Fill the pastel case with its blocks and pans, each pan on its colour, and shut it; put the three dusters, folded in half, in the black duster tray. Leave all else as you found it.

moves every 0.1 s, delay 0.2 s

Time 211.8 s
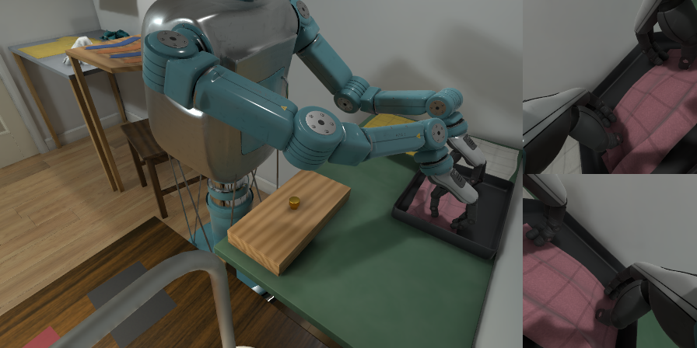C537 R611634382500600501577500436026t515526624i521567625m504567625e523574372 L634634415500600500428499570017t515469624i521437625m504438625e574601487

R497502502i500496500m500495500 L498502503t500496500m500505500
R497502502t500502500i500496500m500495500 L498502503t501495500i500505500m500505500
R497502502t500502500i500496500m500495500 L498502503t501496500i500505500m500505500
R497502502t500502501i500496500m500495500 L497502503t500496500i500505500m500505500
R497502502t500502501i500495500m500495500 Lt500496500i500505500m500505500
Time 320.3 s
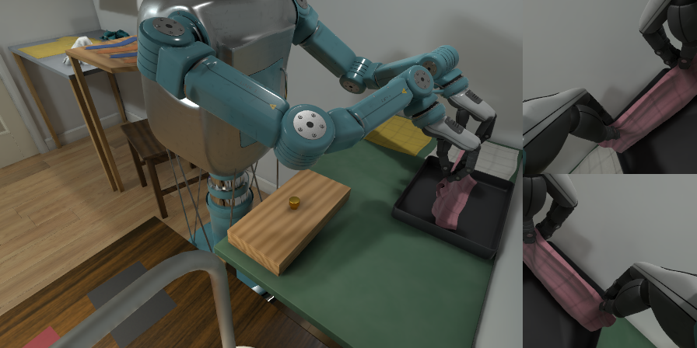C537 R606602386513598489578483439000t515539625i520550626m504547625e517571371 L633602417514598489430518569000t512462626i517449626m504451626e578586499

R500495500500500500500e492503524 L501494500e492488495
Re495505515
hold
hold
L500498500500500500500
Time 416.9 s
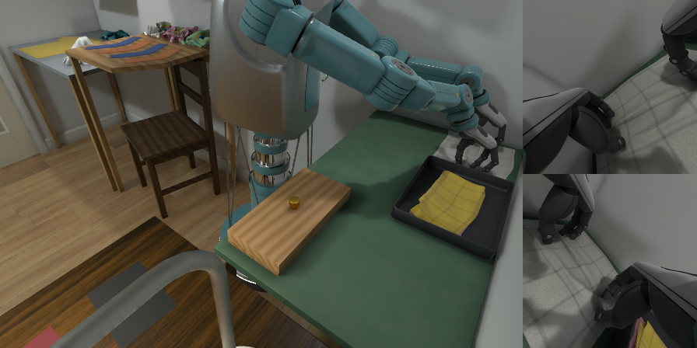C537 R655635437500600501591500458031t514522625i521557626m504578626e571564415 L682635468500600500412500548033t515478625i521422626m505439625e603578521

Ri500494500 Lm500505500
Ri500494499 Lm500506499
R500502499t500505500i500497499m500499500 L499503501m500506500
Rt501512498i499494497m500496499 Lm500506500
Rt501519495i499490495m500493498 Li500502499m500501499
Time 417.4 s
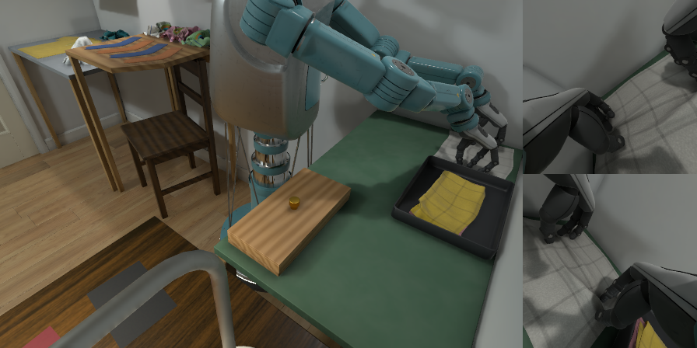C537 R656635437500600501591500458025t515524624i521549625m504577625e571564415 L683635467501600500412501548028t515477624i521424626m504445626e603578521

Rt502522493i499490495m500491498 Lt500492499i500507499m500503498
Lt501484497i499512498m500505497
R500502499t501518495m500496500 Lt501480495i499513498m500506497
Rt501519494i499492496m500497500 Lt501483495i499512498m500506498
Lt501489496i500508498m500506498
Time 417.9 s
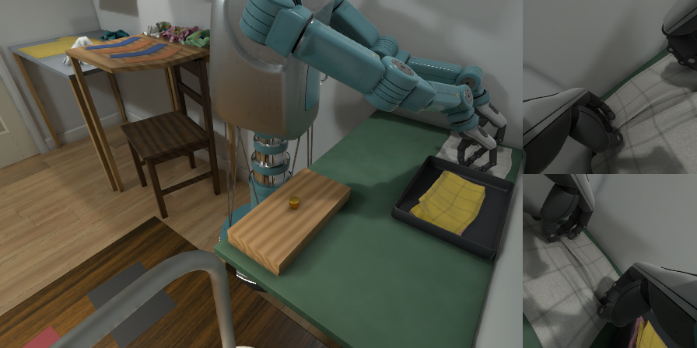C537 R655636437500600501591500458010t515530624i521543623m504568623e571564415 L682635468500600500412500548008t516464622i521433624m504450624e603578521

Rt502520494i499491496m500498500 Lt500492498i500505499
L500502500t500492498i500503499m501507498
Lt500491498i500503500m501507498
R501502499t502520494m500498500 L500503501t500491497i500503500m501509498
Lt500490497i500503500m500509497
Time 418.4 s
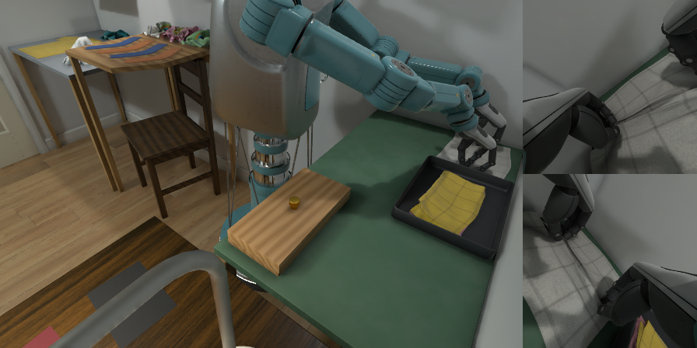C537 R655636437500600501591500458008t515532624i521544624m504566624e571564415 L682635468500600500412500548000t517459622i520442622m505451625e603578521

Lt500489496i500504499
Rt502520494m500499500 L499504500500500501500t500488496i500504499
hold
Rm500499500 L500503501i500505499
Rt502520493 Lt500488495
R501502499m500499500 Li500505498
R501501499 Li500505498
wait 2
R500502499 L499502501
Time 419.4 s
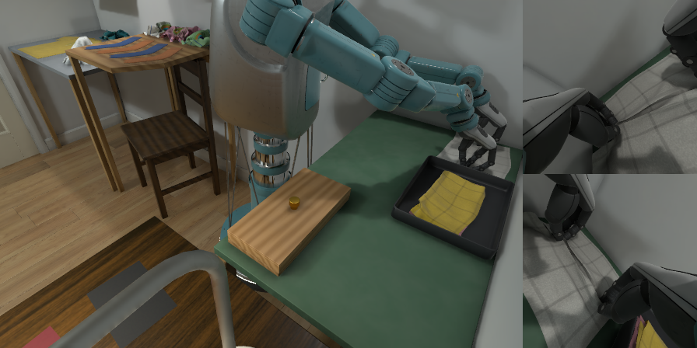C537 R655635437500600501591500458005t516534624i521545624m504563624e571564415 L683635468500600500412500548000t518458622i521444623m504452626e603578521

hold
hold
L500503500
hold
hold
hold
L500502500
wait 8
R500500499 L499501500
R500498499 L499499500
R500496499 L499496500
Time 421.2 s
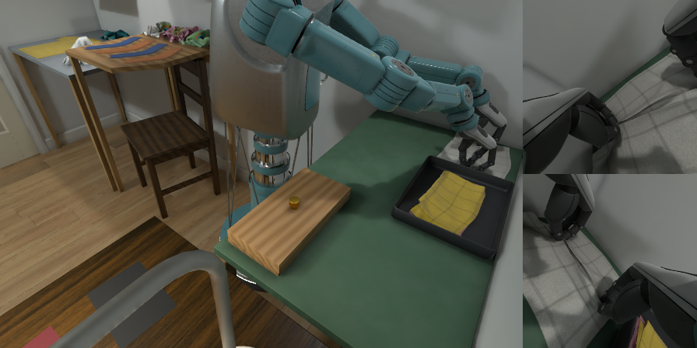C537 R655635437500600501591500458005t516534624i521546624m504563624e571564415 L683635468500600500412500548000t518458622i521444623m504453626e603578521

R499494500 L499494500
R499492500 L499492500
R499492501 L499492500
R499492500 L499492500
R499492500 L499492501
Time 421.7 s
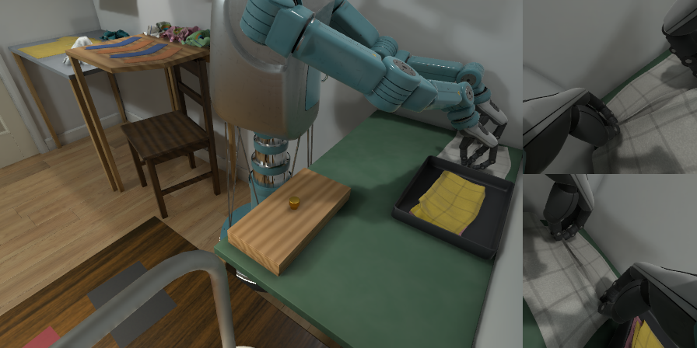C537 R655633437500600501591500458005t515534624i521546624m504563624e571563412 L682632468500600500412500548000t518458622i521444623m504455625e603579522

R499491500 L499492500
R499492500 L499492500
R499492500 L500492500
R499494500 L500493500
R499495500 L499494499
